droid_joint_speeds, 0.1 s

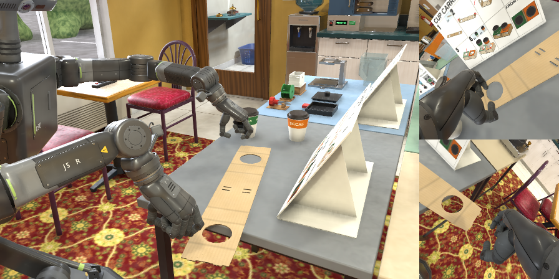R joints 79 78 -67 116 68 -79 58, 457 -374 101, -19 11 -97, 92 -32 -22, 19, tips 17 23 106, 17 71 107, 6 43 74, -10 40 66, -22 39 59. L joints 92 33 -85 79 66 -56 31, 658 129 76, 0 0 -100, -93 36 0, 19, tips 17 -23 106, 17 -71 107, 6 -43 74, -10 -40 66, -21 -39 60. Torso joints 182. Base. Camera 505 -986 566, 5 92 -40, 100 -7 -4

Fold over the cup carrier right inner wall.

[0.28, -0.59, -0.54, 0.13, -0.68, -0.14, 0.83, 0.80, 0.000, 0.000, 0.000, 0.000, 0.000, 0.000, 0.000, 0.000, 0.000, 0.000, 0.000, 0.000, 0.000, 0.000, 0.000, 0.00, 0.00, 0.00, 0.00, -0.01, 0.00, 0.01, 0.80, 0.000, 0.000, 0.000, 0.000, 0.000, 0.000, 0.000, 0.000, 0.000, 0.000, 0.000, 0.000, 0.000, 0.000, 0.000, 0.001, 0.000, 0.000, 0.00]
